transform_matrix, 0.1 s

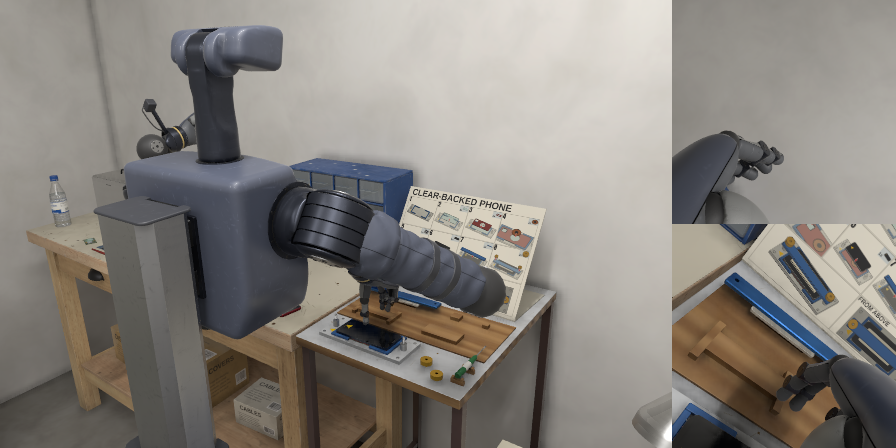R 459 -36 58, 0 0 -100, 100 -2 0, 68, tips 15 5 125, 24 89 126, 7 88 125, -10 40 66, -21 39 59. L 433 406 526, 71 -68 17, -67 -73 -14, 96, tips 15 12 123, 21 -106 124, 4 -106 125, -13 -107 122, -28 -104 102. Base. Camera -552 -718 701, 74 59 -32, 61 -79 -4
right matrix: 0.018 1.000 -0.003 0.459 1.000 -0.018 0.001 -0.036 0.001 -0.003 -1.000 0.058; gripper: 0.068; thumb: 0.015 0.005 0.125; index: 0.024 0.089 0.126; middle: 0.007 0.088 0.125; ring: -0.010 0.040 0.066; little: -0.021 0.039 0.059
left matrix: -0.220 -0.670 0.709 0.433 0.019 -0.730 -0.684 0.406 0.975 -0.137 0.173 0.526; gripper: 0.096; thumb: 0.015 0.012 0.123; index: 0.021 -0.106 0.124; middle: 0.004 -0.106 0.125; ring: -0.013 -0.107 0.122; little: -0.028 -0.104 0.102
base: 0.000 0.000 0.000

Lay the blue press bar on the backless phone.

right matrix: 0.018 1.000 -0.002 0.509 1.000 -0.018 0.003 -0.029 0.003 -0.002 -1.000 0.061; gripper: 0.061; thumb: 0.015 0.008 0.125; index: 0.024 0.086 0.126; middle: 0.006 0.082 0.125
left matrix: -0.220 -0.670 0.709 0.434 0.018 -0.730 -0.684 0.407 0.975 -0.138 0.173 0.526
